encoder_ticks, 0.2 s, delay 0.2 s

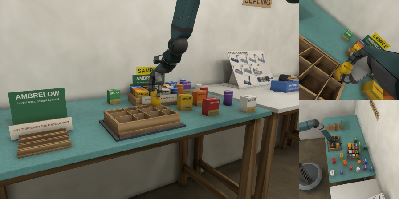R joints 48 76 87 -19 10, 472 -431 112, 8 7 -99, 55 -83 -1, 40, tips 15 19 124, 21 74 125, 4 74 125. Torso joints 917. Base. Camera 395 500 322, 10 -96 -25, -99 -11 0
2598,2913,3033,1826,2164,40,15,19,124,21,74,125,4,74,125,917,0,0,2048

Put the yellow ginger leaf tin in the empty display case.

2598,2974,2978,1819,2164,26,16,27,123,20,68,124,4,72,125,917,0,0,2048
